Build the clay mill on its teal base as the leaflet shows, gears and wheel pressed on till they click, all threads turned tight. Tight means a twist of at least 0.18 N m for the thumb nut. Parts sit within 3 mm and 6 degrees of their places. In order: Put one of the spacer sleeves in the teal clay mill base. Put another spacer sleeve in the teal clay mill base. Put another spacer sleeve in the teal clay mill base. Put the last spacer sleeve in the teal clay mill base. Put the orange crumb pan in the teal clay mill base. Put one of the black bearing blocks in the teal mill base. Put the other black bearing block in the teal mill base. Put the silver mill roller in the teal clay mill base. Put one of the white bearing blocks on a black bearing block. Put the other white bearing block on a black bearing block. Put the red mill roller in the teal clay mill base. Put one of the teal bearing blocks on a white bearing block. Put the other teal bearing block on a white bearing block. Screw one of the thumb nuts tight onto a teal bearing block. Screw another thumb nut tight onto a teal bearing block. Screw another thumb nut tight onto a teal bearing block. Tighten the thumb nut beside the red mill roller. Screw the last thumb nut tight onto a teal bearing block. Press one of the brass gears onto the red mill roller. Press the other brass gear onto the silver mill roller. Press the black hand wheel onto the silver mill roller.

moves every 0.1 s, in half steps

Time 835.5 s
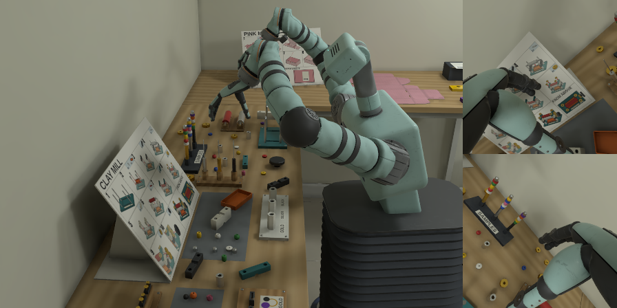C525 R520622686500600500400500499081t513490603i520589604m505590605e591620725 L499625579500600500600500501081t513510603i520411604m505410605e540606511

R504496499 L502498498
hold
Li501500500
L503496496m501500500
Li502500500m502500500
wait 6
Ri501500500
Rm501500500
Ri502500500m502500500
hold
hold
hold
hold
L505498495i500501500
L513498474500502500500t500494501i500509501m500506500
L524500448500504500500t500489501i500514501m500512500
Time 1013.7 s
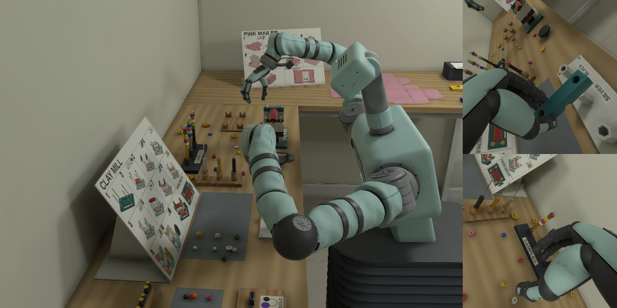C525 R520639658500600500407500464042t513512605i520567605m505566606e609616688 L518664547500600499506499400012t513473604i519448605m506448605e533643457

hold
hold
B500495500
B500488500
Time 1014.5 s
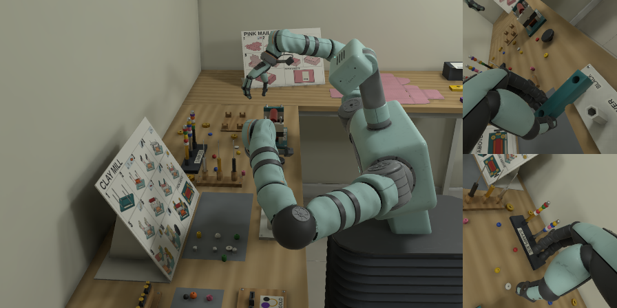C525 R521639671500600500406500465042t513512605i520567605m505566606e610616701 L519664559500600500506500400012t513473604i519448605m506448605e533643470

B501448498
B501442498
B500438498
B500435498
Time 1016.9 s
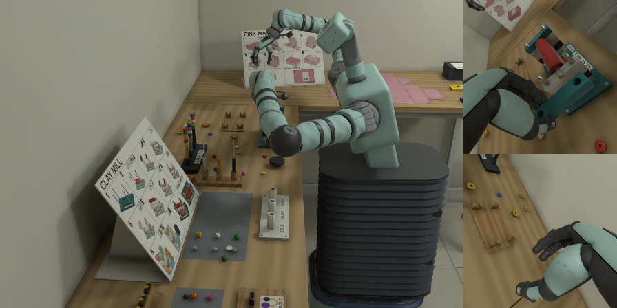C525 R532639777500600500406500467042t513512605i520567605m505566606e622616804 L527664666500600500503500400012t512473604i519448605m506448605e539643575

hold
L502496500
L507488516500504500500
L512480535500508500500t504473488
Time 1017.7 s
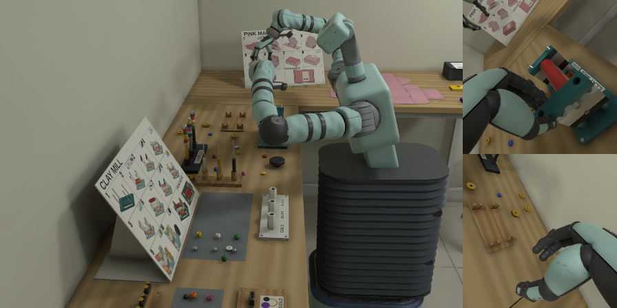C525 R532639777500600500406500467042t513512605i520567605m505566606e622616804 L530659680500600500492500400012t512473604i519448605m506448605e531641589

L509504516
L504500503
hold
hold
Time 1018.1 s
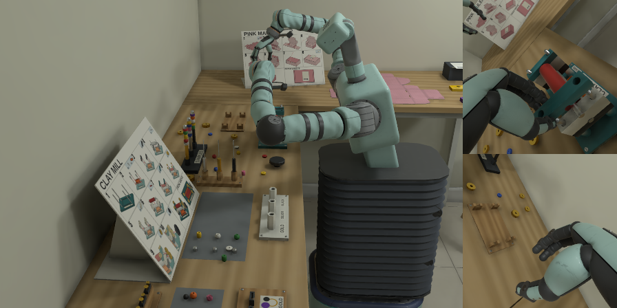C525 R532639777500600500406500467042t513512605i520567605m505566606e622616804 L531660683500600500490500400012t512473604i519448605m506448605e530642592

hold
L500500498502498500500
L500502498502494500500
L502506498502496500500
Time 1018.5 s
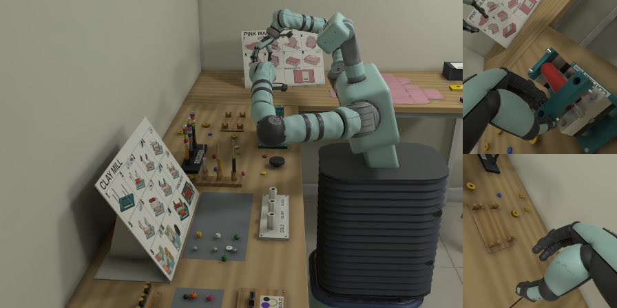C525 R532639777500600500406500467042t513512605i520567605m505566606e622616804 L531661683500600501493501400012t512473604i519448605m506448605e530642591

L502508498
L500508498
L500508498
L502508498
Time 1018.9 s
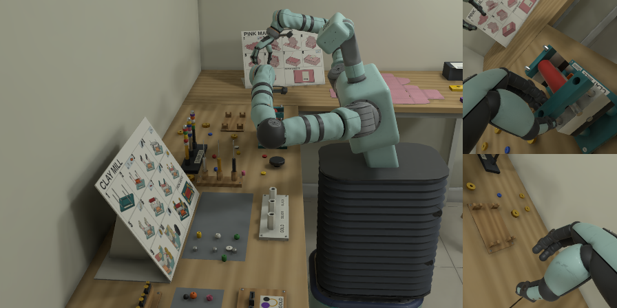C525 R532639777500600500406500467042t513512605i520567605m505566606e622616804 L531664683500600502492502400012t512473604i519448605m506448605e530644591

L502508498
L503508496
L503508496
L502508498
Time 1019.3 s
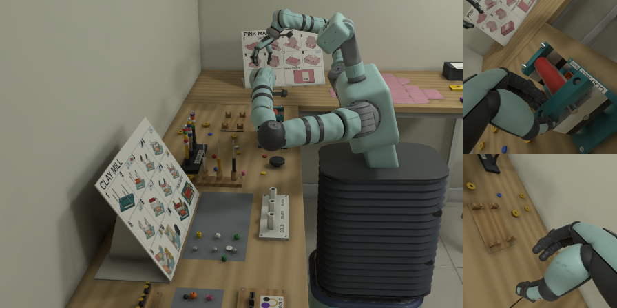C525 R532639777500600500406500467042t513512605i520567605m505566606e622616804 L531666683500600502492502400012t512473604i519448605m506448605e531646591

L502508498
L502508498
L502508498
L502508498
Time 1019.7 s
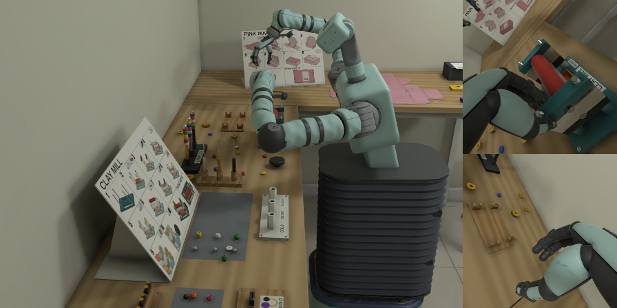C525 R532639777500600500406500467042t513512605i520567605m505566606e622616804 L531669683500600502492502400012t512473604i519448605m506448605e531647590

L502506498
hold
hold
Lt505473488
hold
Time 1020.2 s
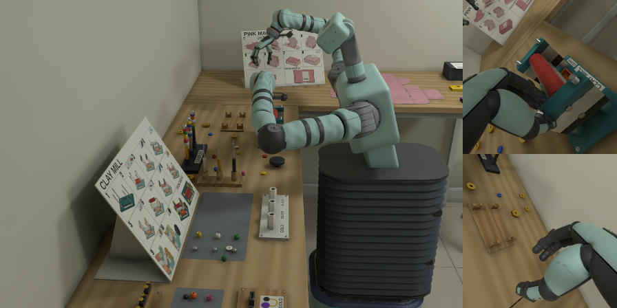C525 R532639777500600500406500467042t513512605i520567605m505566606e622616804 L531669683500600502492502400012t513473604i519448605m506448605e531648590

R493502493t500498500i500502500m500502500 Lt502484495i499508498m499509497
R471514482500502500500 Lt500498500i500501500m500501500
R448526472500506500500 L500496498t499501500i500499500m500499500
R432536463500508500500 L500496498t500501500i500498500m500498500
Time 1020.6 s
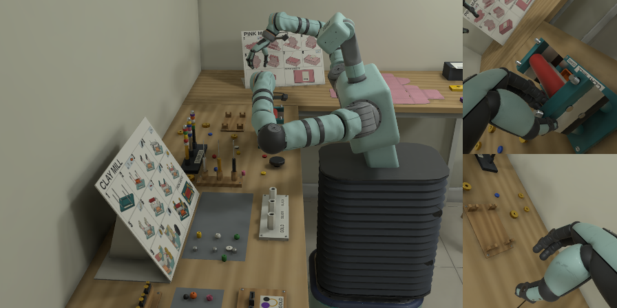C525 R526643774500600500405500469045t513510605i520568605m505568606e614619806 L531669683500600502492502400015t513475605i520447605m506447606e531648590

R424542459502508502500 L500494498t500501499i500498499m500498499
R421544457502506502500 Lt500502499i500497499m500498499
R421542455500506502500 L503488496t500508500i500492500m500493500
R423542455500508502500 L503478496t500511500i500488500m500489500
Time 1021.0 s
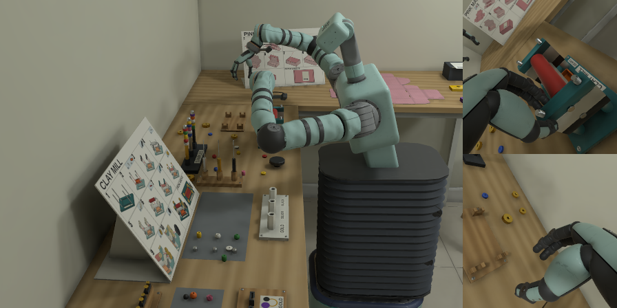C525 R508653765500600500403500474046t513510605i520568605m505568606e592631807 L531668683500600502492502400022t513478604i520443605m506444605e531647590

R423542457502508502500 L502462488500494500500i500491500
R421542457502508502500 L497442471500482500500t500505500
R421542455500508502500 L493434448500472500500
R421540455502508502500 L490440425500466500500m499499500
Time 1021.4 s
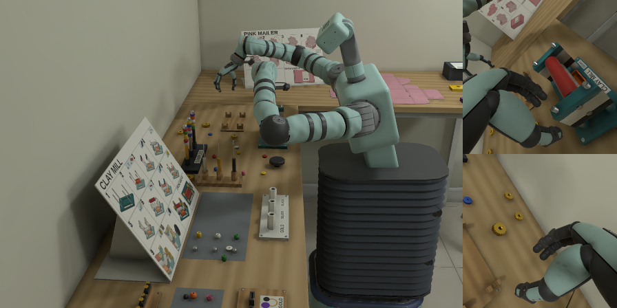C525 R490663756501600499402500480046t513510605i520568605m505568606e573639800 L529658677499600501505501400040t512487604i520434605m506435605e534638585

R421540455502506502500 L486452410500466500500
R421540455502506502500 L484462403498466498500
R420542459 L484470401498466498500
R420540459 L484472401498466500500
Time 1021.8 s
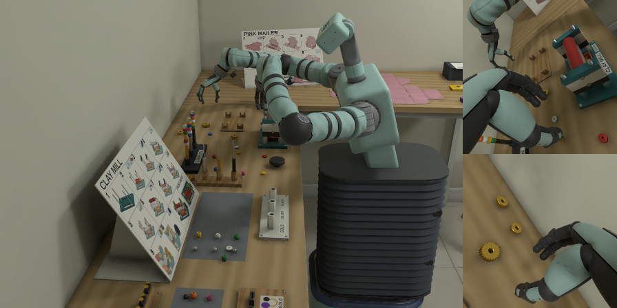C525 R473672747501600500401501484046t513510605i520568605m505568606e557646788 L526649657500600501531501405040t512487604i520434605m505434605e548631567

R420540459 L486474402498466500500
R420540459 L486476402498466500500
R428538462 L484478401498466500500
R442530471 L484480401498466500500
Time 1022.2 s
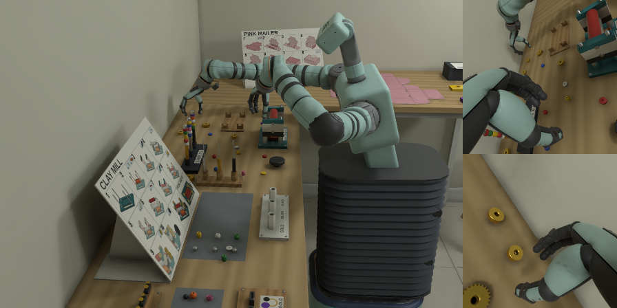C525 R455682738501600500401501484046t513510605i520568605m505568606e545650770 L522644635500600501554501416040t512487604i520434605m505434605e567626554

R463520483 L484480401498466500500
R485506493 L484480401498466500500
L486482402498466500500
L486482404498466500500
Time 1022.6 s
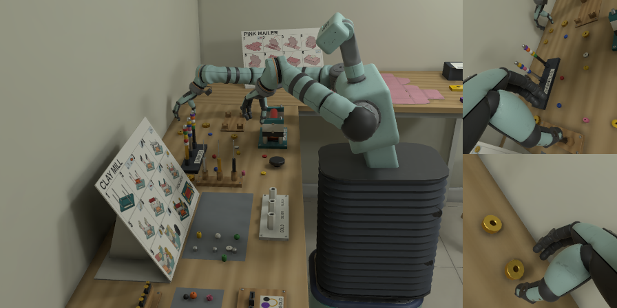C525 R450685735500600500401500484046t513510605i520568605m505568606e542651763 L518641613500600501574500433040t512487604i520434605m505434605e586620550

L486484412498470500500
L487490428498476500500
L493494452498482502500
L498496479
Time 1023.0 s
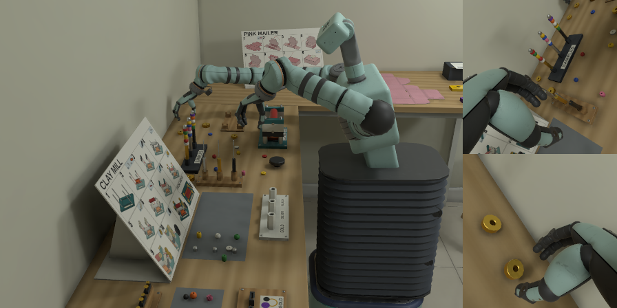C525 R450685735500600500401500484046t513510605i520568605m505568606e542651764 L515639597500600500585500448040t512487604i520434605m505434605e596616550

hold
hold
hold
L504498501500500500500
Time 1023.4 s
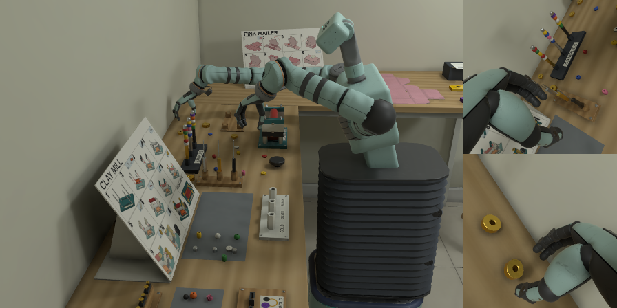C525 R450685735500600500401500484046t513510605i520568605m505568606e542651764 L514639596500600500586500449040t512487604i520434605m505434605e596616550

R505506497t500506500i500495500m500495500
R507524487498500500500
R507534485t500504500i500498500m500498500 L502496502
R505530493t501513498i499494499m500494498
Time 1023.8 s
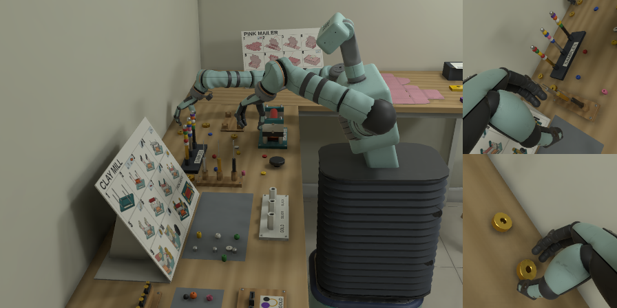C525 R450690733500600500401500484037t513515605i520564605m505564605e542654763 L514639596500600500586500449040t512487604i520434605m505434605e596616550

R504520499t500502500i500498500m500498500
R504508501t500498500m501500500
Rm500502501
Ri500501500
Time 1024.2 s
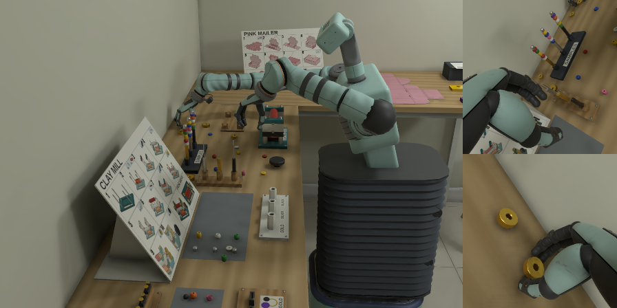C525 R450693732500600500401500484034t513516604i520562605m505563605e542655763 L514639596500600500586500449040t512487604i520434605m505434605e596616550

hold
Rt500505500i500495500m500495500
Rt500511500i500489500m500489500
Rt500506499i500498500m500497499
Rt501514497i499494499m500493498
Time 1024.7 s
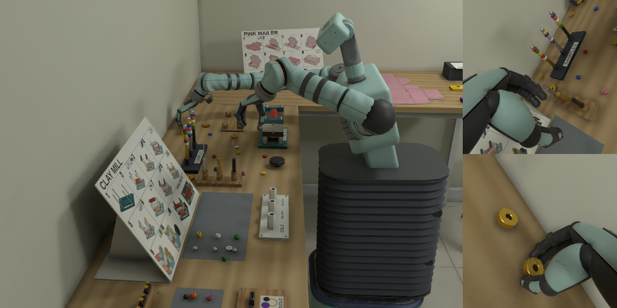C525 R450693732500600500401500484023t513521605i520556606m505557606e542655763 L514639596500600500586500449040t512487604i520434605m505434605e596616550

Rt502521493i498491497m500490496
Rt502522492i498488496m500488495
Rm499487495
hold
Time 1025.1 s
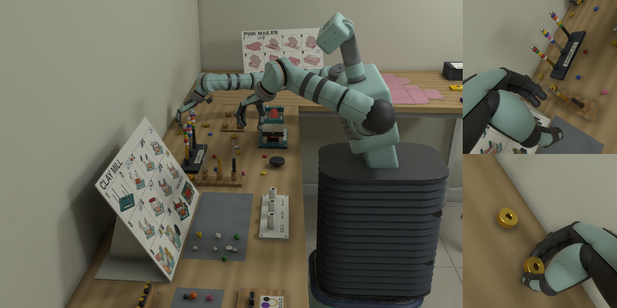C525 R450693732500600500401500484019t514524604i520556605m505556605e542655763 L514639596500600500586500449040t512487604i520434605m505434605e596616550

Ri499489497
Rm500489496
hold
R504490501
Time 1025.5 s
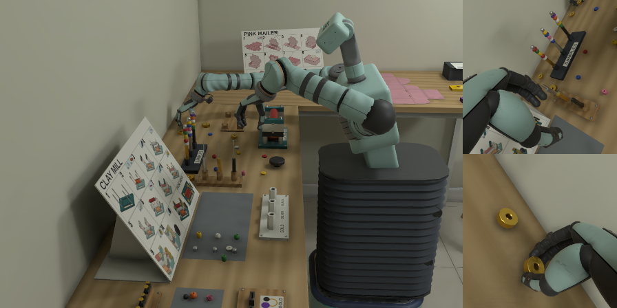C525 R450693732500600500401500484019t514524604i520556605m505556605e542655763 L514639596500600500586500449040t512487604i520434605m505434605e596616550

R504478501
R518466493500496500500e500482508
R548462474500484500500t500521492m500488495
R575460459500474500500
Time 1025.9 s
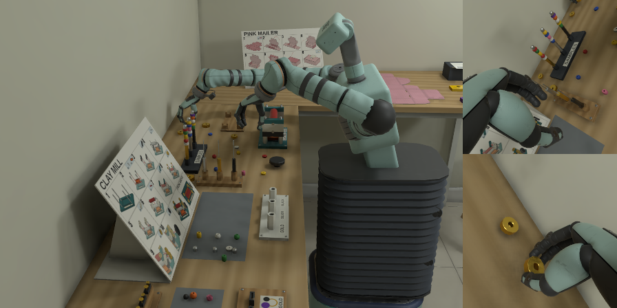C525 R455687730500600500402500479019t514524604i520556605m505556605e544653767 L514639596500600500586500449040t512487604i520434605m505434605e596616550

R586460453500468500500
R589460450498466498500
R589462448498466498500
R589462448498466498500
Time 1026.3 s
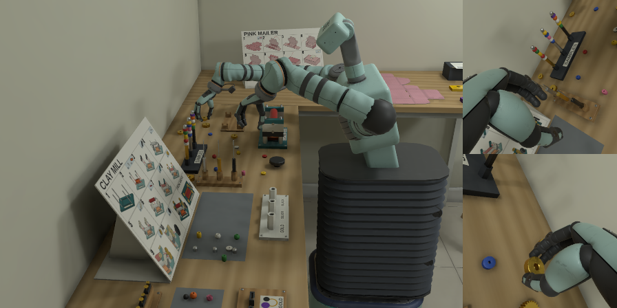C525 R473679719499600500410499456019t512524604i520555605m505556605e549651777 L514639596500600500586500449040t512487604i520434605m505434605e596616550

R589462448498466498500
R591462448500468498500
R591460448500468498500
R589460448498466498500
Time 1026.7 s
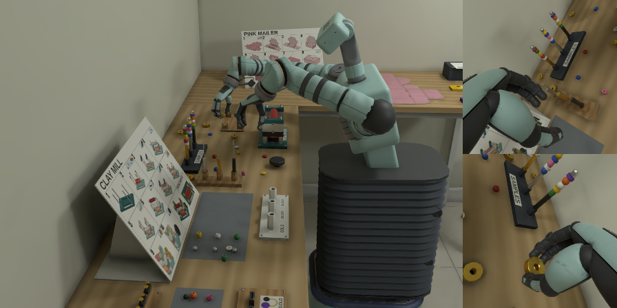C525 R492672707500600501423500436019t512524604i520555605m505556605e551648780 L514639596500600500586500449040t512487604i520434605m505434605e596616550

R589462448498466498500
R589462448498466500500
R591462448498466500500
R591464448500466498500
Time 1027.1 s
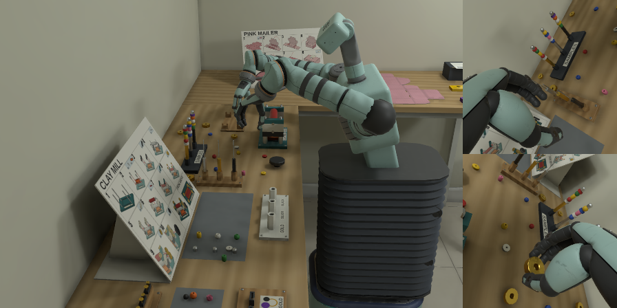C525 R511664695499600500442499419019t512524604i520555605m505556605e550643779 L514639596500600500586500449040t512487604i520434605m505434605e596616550

R591466448500466498500
R582474452498470498500
R566490462498476498500t503521492
R543500476498482500500
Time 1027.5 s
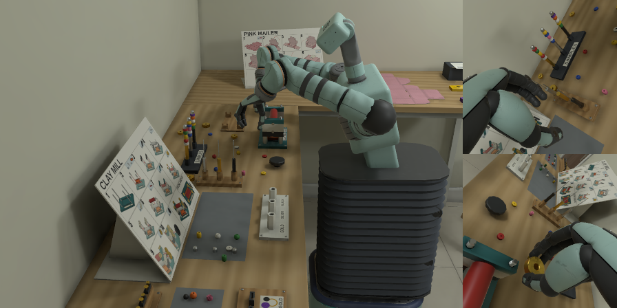C525 R528660685500600500461500408019t512524604i520555605m505556605e548640775 L515639596500600500586500449040t512487604i520434605m505434605e596616550

R520498492
R506496499
hold
hold
R504498503
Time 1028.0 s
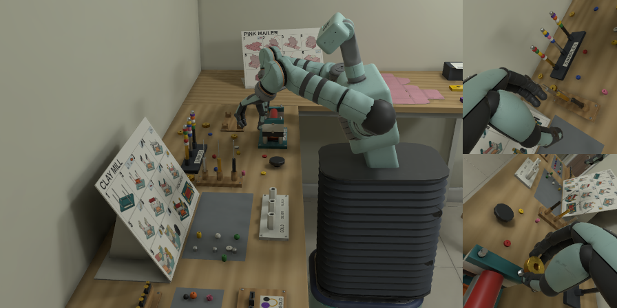C525 R530660683500600499464499407019t513524604i520556605m505556605e547640774 L514639596500600500586500449040t512487604i520434605m505434605e596616550

R504502503498500500500
R504504503
R504506503498500500500
R504508503
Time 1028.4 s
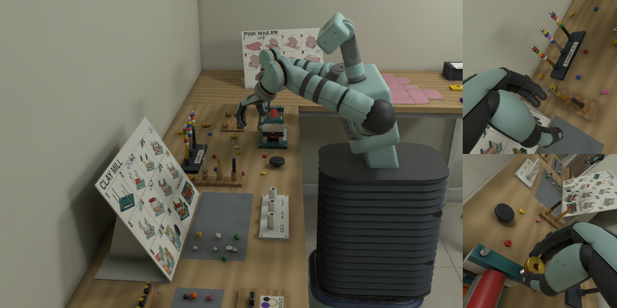C525 R530661683500600498464498407019t513524604i520556605m505556605e548642775 L514639596500600500586500449040t512487604i520434605m505434605e596616550

R504508503
R502508502
R502508502
R504508501
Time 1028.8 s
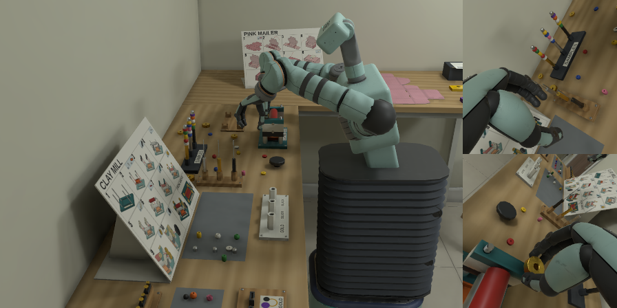C525 R530664684500600498464498407019t513524604i520556605m505556605e548643775 L514639596500600500586500449040t512487604i520434605m505434605e596616550

hold
hold
R502498500502500500500t501516495i498492498m500491497
R502496498504500501500t500506499i499497499m500497499
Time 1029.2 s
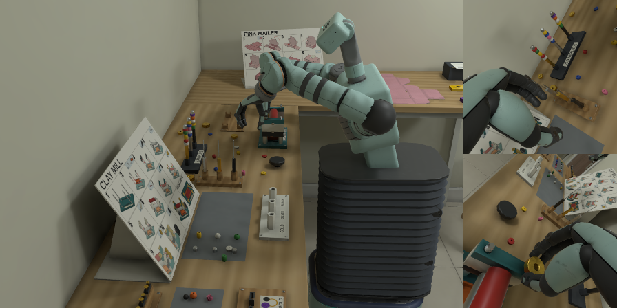C525 R530664683500600499464499407020t513524604i520556605m505556605e548643775 L514639596500600500586500449040t512487604i520434605m505434605e596616550

R505496497t500499500i500501500m500501500
R506496499502500500500
R506496499t500500499i501502500m500502500
R509496498t501499500i500503500m500502500
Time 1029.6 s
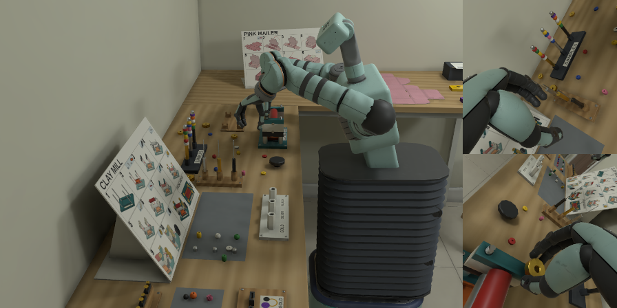C525 R531664683500600500464500407024t512521604i520557605m505558605e547642774 L514639596500600500586500449040t512487604i520434605m505434605e596616550

R523496494t501495500i500506500m500506500
R536496493t500494500i500506500
R533498510
R514498531
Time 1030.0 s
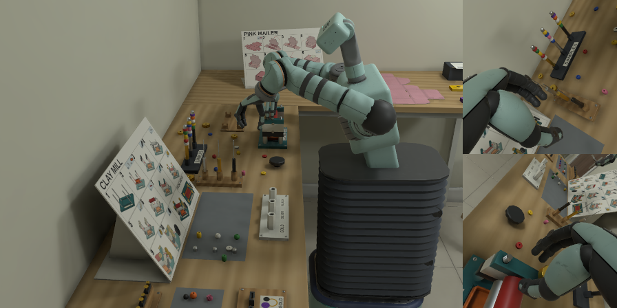C525 R537664683500600500464500407035t513515604i520563605m505564605e548641775 L514639596500600500586500449040t512487604i520434605m505434605e596616550

R468498541
R427498533
R426500494m498491499
R457500455t500500501i497493500m499493499e466510445
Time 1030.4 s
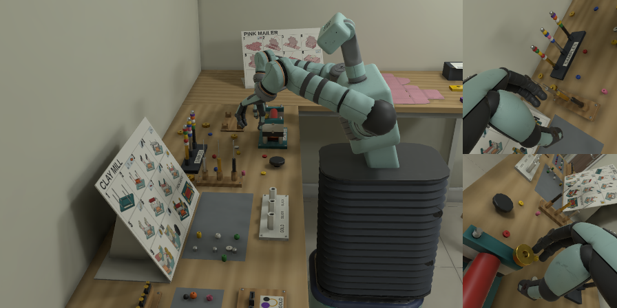C525 R525664685501600500465500406037t513515604i521565605m505564605e548643776 L514639596500600500586500449040t512487604i520434605m505434605e595616550

R523498443m500498500
R575496459
R578494508m500501500
R547494552t510510500
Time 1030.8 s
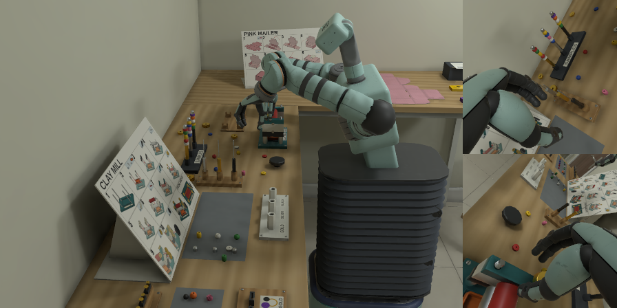C525 R536664682500600500464500407038t511513605i520563605m505563605e546641772 L515639596500600500586500449040t512487604i520434605m505434605e596616550

R480498561t503504500
R427500541
R423502496t499500500m498492499
R457502455m499493499
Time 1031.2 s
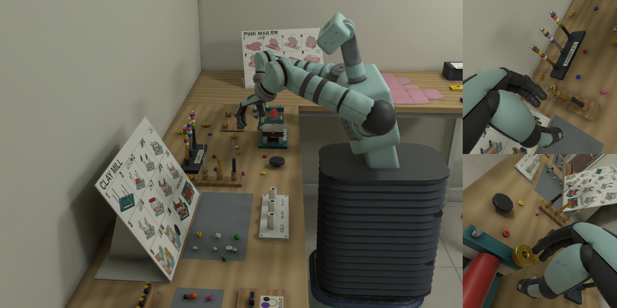C525 R525664685501600500465500406036t513515605i520564605m505564605e548644776 L514639596500600500586500449040t512487604i520434605m505434605e595617550

R525498444m500498500e473498450
R576494461
R578494508m500501500
R546494549t510509501
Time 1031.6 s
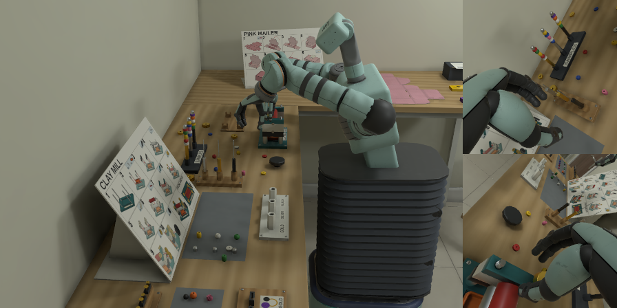C525 R536664682499600500464500407038t511513605i520563605m505563605e546641772 L515639596500600500586500449040t512487604i520434605m505434605e596616550

R481498559t503504500
R427500543t501501500
R423502496m499493499
R457502455m499493499
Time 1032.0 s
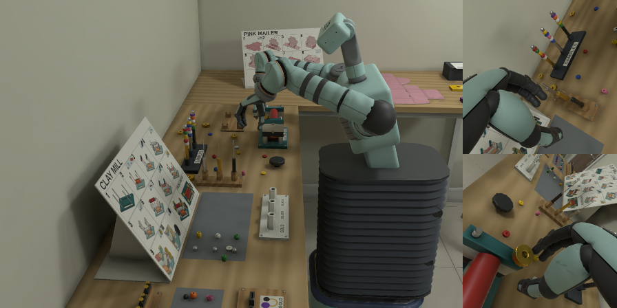C525 R525665684501600500465500406037t513515605i520564605m506564605e548644776 L514639596500600500586500449040t512487604i520434605m505434605e595616550

R524498446m500498500
R576494461
R578494508m500501500
R546494549t509510500e529508550
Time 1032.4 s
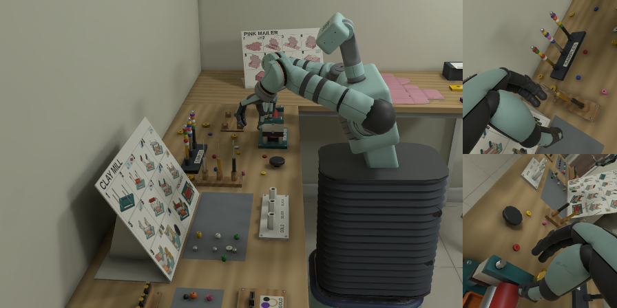C525 R536664682499600500464500407038t512513605i520563605m505563605e546640773 L515639596500600500586500449040t512487604i520434605m505434605e596616550

R478498561t503504500
R427500543t500501500
R425502496m498493499
R457502455m499493499
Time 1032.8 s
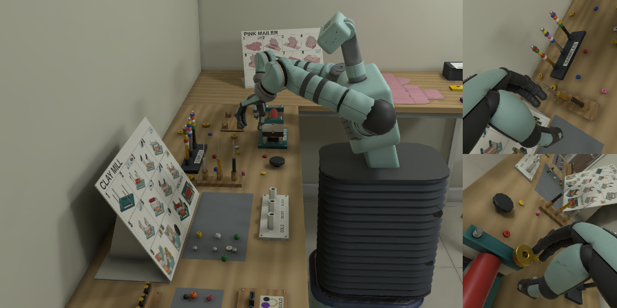C525 R525665684501600500465500406036t513515605i520564605m505564605e548644776 L514639596500600500586500449040t512487604i520434605m505434605e595616550

R522498445m500498500
R576494461
R578494508
R545494551t510509500
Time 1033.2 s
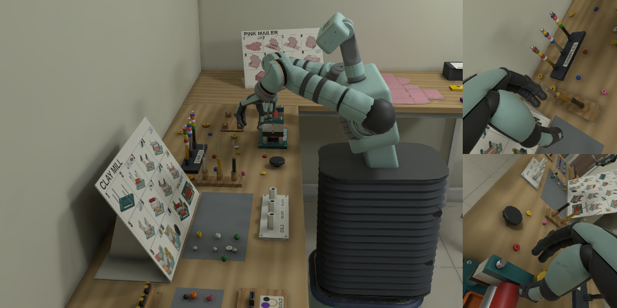C525 R536664682499600500464500407037t511513605i520563605m505563605e546641773 L515639596500600500586500449040t512487604i520434605m505434605e596616550

R478498561t503503500e528522548
R427500541
R423502496
R449502458m498493499
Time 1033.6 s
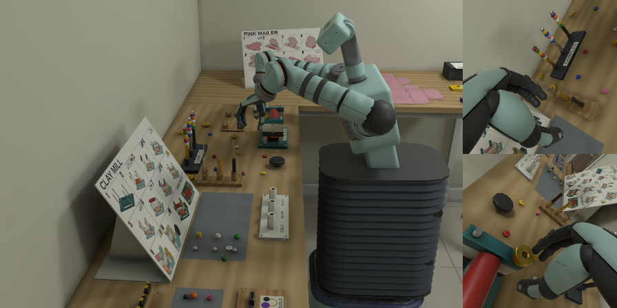C525 R524665685501600500465500406037t513515605i520564605m506564606e548644776 L514639596500600500586500449040t512487604i520434605m505434605e595616550

R481498462m500499500
R499494484
hold
hold
